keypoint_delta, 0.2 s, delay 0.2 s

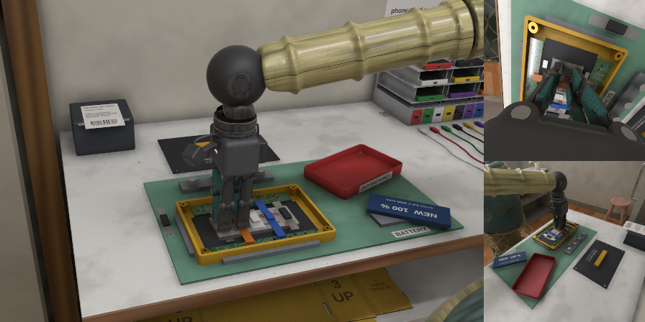R 4 474 703, 0 100 -1, -33 1 94, 19. Camera 513, 2 47 88, 100 -5 0

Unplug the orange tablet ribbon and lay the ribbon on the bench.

R500495500496499507502499493
